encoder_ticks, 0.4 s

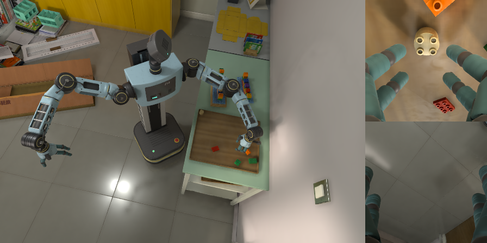R joints 32 131 -58 84 -54 78 50, 216 -671 228, 0 0 -100, 0 100 0, 112, tips 19 -66 131, 19 66 131, -19 66 131, -19 -66 131. L joints 84 39 -95 49 -82 84 -33, 581 346 52, -8 -9 -99, 75 -66 0, 43, tips 19 29 131, 19 -30 131, -19 -30 131, -19 29 131. Torso joints 642. Base. Camera 844 -306 1358, -40 27 -88, 47 88 5
2411,3535,1391,3000,1437,2941,2616,112,19,-66,131,19,66,131,-19,66,131,-19,-66,131,3000,2497,968,2604,1116,3002,1677,43,19,29,131,19,-30,131,-19,-30,131,-19,29,131,642,0,0,2048

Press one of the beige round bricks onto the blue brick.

2411,3535,1391,3001,1437,2940,2616,112,19,-66,131,19,66,131,-19,66,131,-19,-66,131,2968,2486,967,2590,1114,2969,1671,17,19,20,130,19,-15,129,-19,-16,129,-19,17,129,642,0,0,2048
